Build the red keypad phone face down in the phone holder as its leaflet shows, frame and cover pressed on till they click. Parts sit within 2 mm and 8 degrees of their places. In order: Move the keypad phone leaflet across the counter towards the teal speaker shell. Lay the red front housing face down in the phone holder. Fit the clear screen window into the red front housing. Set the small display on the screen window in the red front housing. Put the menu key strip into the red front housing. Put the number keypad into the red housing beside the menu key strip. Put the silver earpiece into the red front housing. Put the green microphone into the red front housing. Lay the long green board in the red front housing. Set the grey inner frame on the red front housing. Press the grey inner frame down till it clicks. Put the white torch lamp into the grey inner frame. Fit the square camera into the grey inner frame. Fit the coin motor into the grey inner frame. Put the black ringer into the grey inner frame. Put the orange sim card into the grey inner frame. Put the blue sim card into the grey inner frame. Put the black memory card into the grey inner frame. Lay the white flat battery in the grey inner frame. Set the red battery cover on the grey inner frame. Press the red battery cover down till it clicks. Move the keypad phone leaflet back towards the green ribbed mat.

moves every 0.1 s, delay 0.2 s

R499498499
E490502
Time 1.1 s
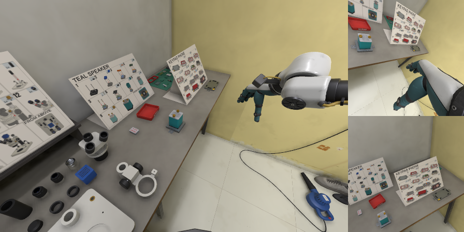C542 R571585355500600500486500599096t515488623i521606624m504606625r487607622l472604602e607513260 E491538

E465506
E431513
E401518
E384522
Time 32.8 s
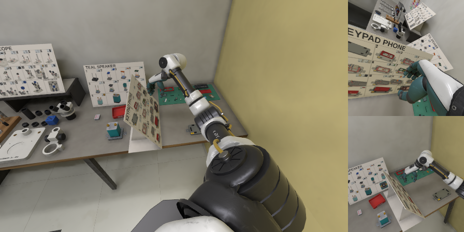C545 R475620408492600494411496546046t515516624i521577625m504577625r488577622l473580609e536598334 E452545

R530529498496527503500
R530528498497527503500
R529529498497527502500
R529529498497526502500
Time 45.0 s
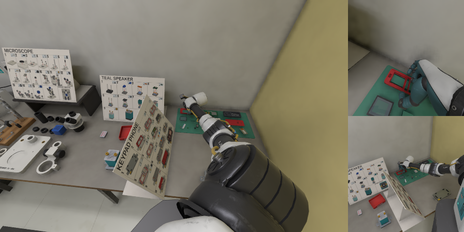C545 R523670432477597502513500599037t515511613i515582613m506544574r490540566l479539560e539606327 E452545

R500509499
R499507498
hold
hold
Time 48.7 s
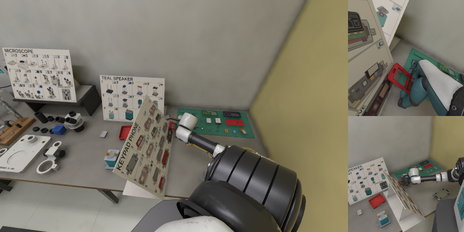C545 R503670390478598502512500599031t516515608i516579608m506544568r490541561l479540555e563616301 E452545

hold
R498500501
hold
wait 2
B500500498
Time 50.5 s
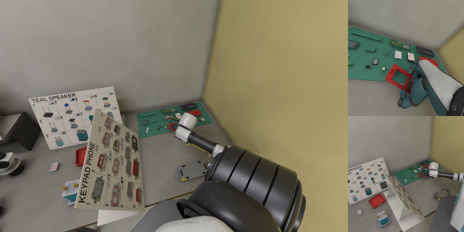C545 R503670390478598502512501599031t516515608i516579608m506544568r490541561l479540555e562617301 E452545

B504498444
B503498456
B502499468
B501500482
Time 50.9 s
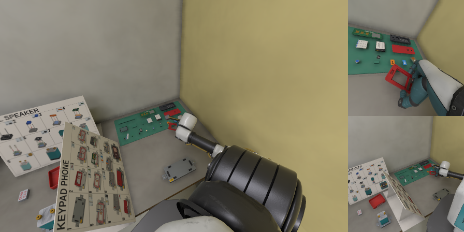C545 R503670390478598502512500599031t516515608i516579608m506544568r490541561l479540555e562617302 E452545

hold
hold
hold
hold
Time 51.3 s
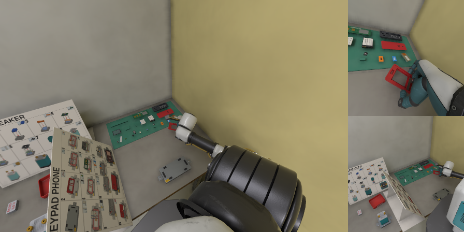C545 R503670390478598502512500599031t516515608i516579608m506544568r490541561l479540555e562617302 E452545

hold
R498498489500498500500
R497498477500496500500
R496499464500493500500
R494499457500492500500
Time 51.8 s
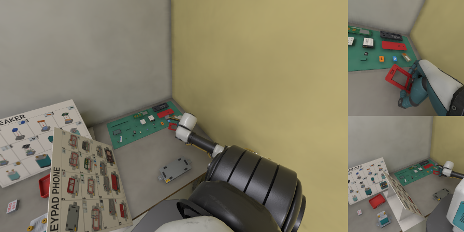C545 R503670387478598502510500599031t516515608i516579608m506544568r490541561l479540555e565616299 E452545

R494499451500491500500
R493499448500490500500
R493499449500489500500
R493499449499490500500
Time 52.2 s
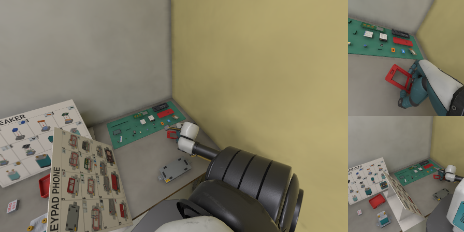C545 R500670367478598500497500600031t516515608i516579608m506544568r490541561l479540555e573615289 E452545

R494499450499490500500
R495499453500490501500
R497500459500487501500
R499500463499484500500
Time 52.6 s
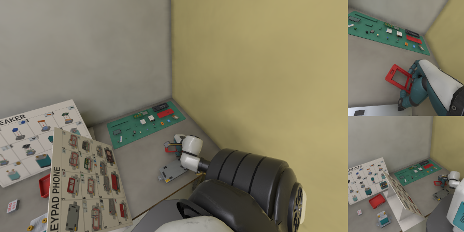C545 R498670349479598497484500599031t516515608i516579608m506544568r490541561l479540555e577615275 E452545

R500499466499482500500
R501500468499483500500
R501503473499486500500
R499505481499490500500
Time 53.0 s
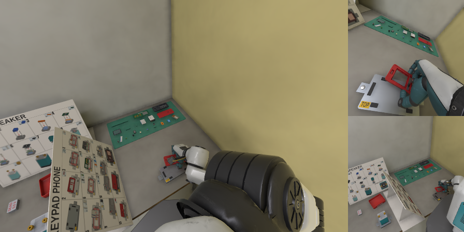C545 R499670333479598492463500593031t516515608i516579608m506544568r490541561l479540555e583610268 E452545

R499506490499495500500
R498504497
hold
hold
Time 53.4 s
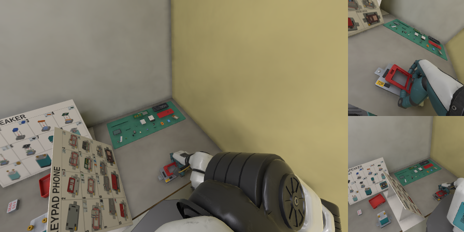C545 R499672327481597489452501588031t516515608i516579608m506544568r490541561l479540555e584609265 E452545

hold
hold
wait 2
R497501501502499494500
R495503502504499488500
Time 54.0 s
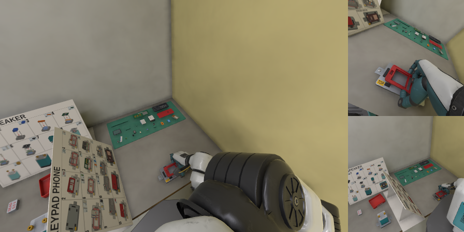C545 R499672327480597488452501588031t516515608i516579608m506544568r490541561l479540555e584609265 E452545

R494503501503499491500
R497502500
R500502500
hold
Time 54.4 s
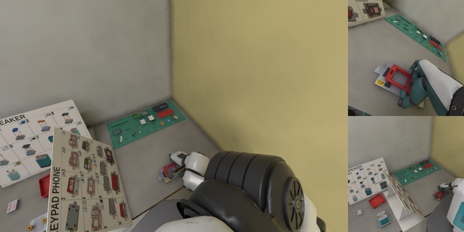C545 R499674328491599492451503587031t516515608i516579608m506544568r490541561l479540555e576617259 E452545

hold
hold
R498497499500500499500
hold
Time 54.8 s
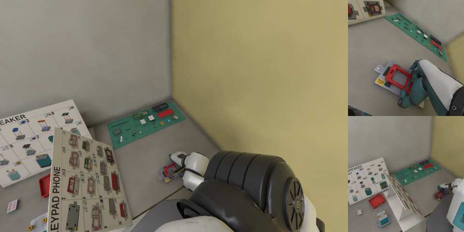C545 R499674327491599492451503587031t516515608i516579608m506544568r490541561l479540555e576616259 E452545

R498498500
R498500500
hold
hold
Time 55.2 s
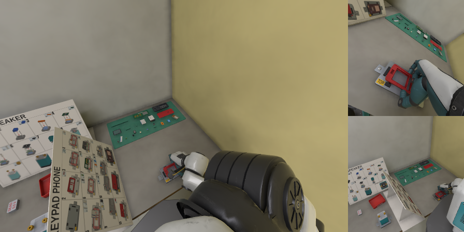C545 R498674327492599492451503587031t516515608i516579608m506544568r490541561l479540555e576617259 E452545

hold
Rt500501500i500499500
Rt499500500i500499500
Rt499498503i499502503
Ri499502504
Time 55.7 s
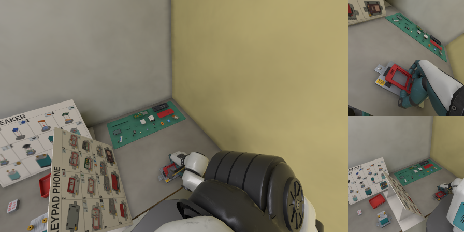C545 R498674327492599492451503587032t515515608i516579608m506544568r490541561l479540555e575617259 E452545

hold
Rt500499502
R499497500i500502501
R499489500t500499501i500502501
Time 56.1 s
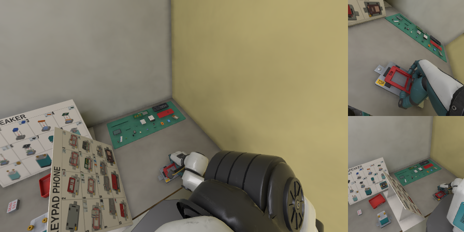C545 R498674328492599492451503587034t515513611i515580611m506544568r490541561l479540555e575617259 E452545

R498486500i500502501m500500501r500500501
Ri500501501m500500503r500500502l500500502
R499497499m500500504l500499503
Rm500500504r500500502
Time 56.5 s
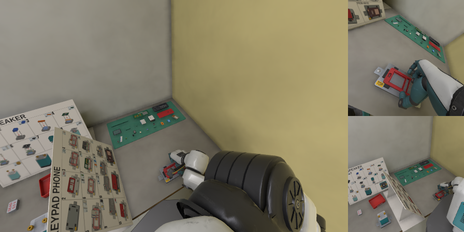C545 R498670327492599492451503587036t515512612i515582613m506544570r490541562l479540556e577615261 E452545

Rr500500502l501499502
Rm500500502r500500502 E499508
Rr500500502l500500501 E496529
Rl500500501 E493552
E492562
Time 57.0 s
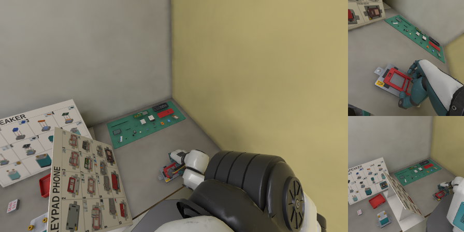C546 R498670327492599492451503587036t515512612i515582613m506543574r490541565l479539559e578615261 E452546

E494549
hold
hold
hold
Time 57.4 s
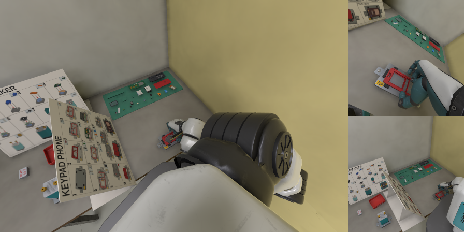C559 R496665331492599491448503585036t515512612i515582613m506543574r490541566l479539560e577611267 E450559

hold
hold
hold
R489496505t501502497i501496495
R479494512t501505494i501495494
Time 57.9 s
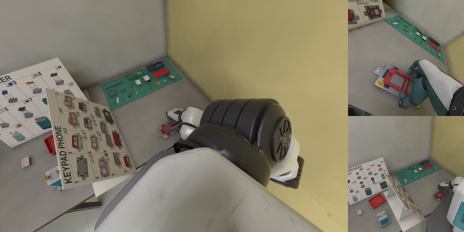C560 R495665331492599491448503585036t515512612i515582613m506543574r490541566l479539560e577610267 E450560

R466495520i501495496
R457498525501500499500i500497499
R452498528t500502499m500500499
R452498528501500500500t500503500i500497500m500500497r500500498l500500498
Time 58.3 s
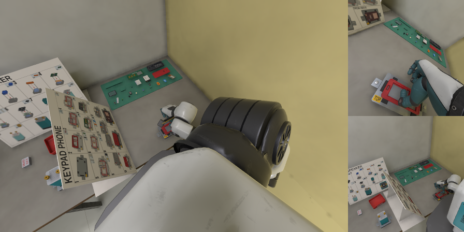C560 R481664340492599492448503585028t516517606i516576608m506543574r490541566l479539560e560622269 E450560

R453499527501500500500t500501500i500499500m501500500r500499500l501500500
R453499528i500501500m500500501l500500501
R452498528501500500500i500501500m500500502l500500501
R453498528502500500500
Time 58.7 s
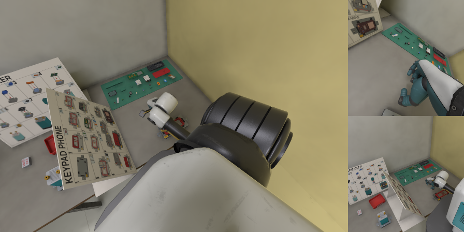C560 R465664350493599493448503585026t516519606i516575608m506543574r490540565l479539559e534631276 E450560

R453499527
R453499527
R453498527
R453498528502501500500
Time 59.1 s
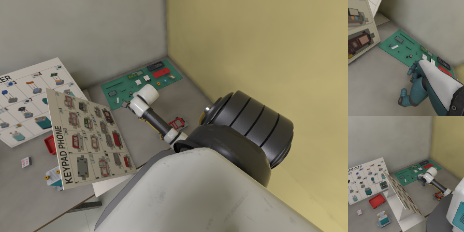C560 R446664362493600494448502585026t516519606i516575608m506543574r490540566l479539560e512630285 E450560

R454498528
R454498527
R454498527502501500500
R455498526503502500500
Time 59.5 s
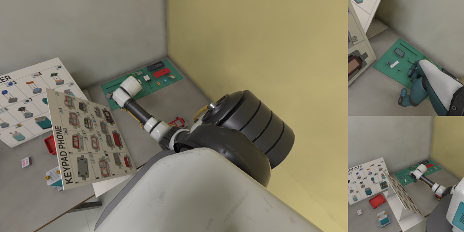C560 R426664375493600495448501586026t516518606i516575608m506544574r490540566l479539560e493622295 E450560

R459498523
R465498520502502499500
R472501517
R480508511502501500500
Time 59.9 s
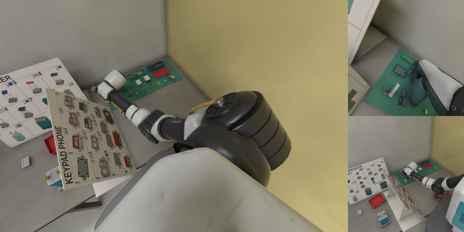C560 R409664385495600497450500587026t516518606i516575608m506544574r490540566l479539560e477609305 E450560

R489513506
R496510501
R500504500
hold
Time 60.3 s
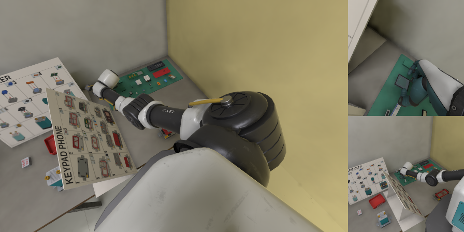C560 R403668389495600498451499587026t516518606i516575608m506544574r490540566l479539560e470598311 E450560

hold
R501498498
hold
hold
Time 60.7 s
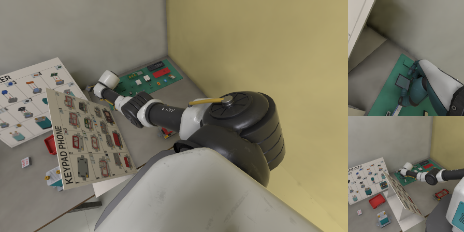C560 R403669389495600499451498587026t516518606i516575608m506544574r490540566l479539560e469598311 E450560

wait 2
R502497498
hold
R502497498
hold
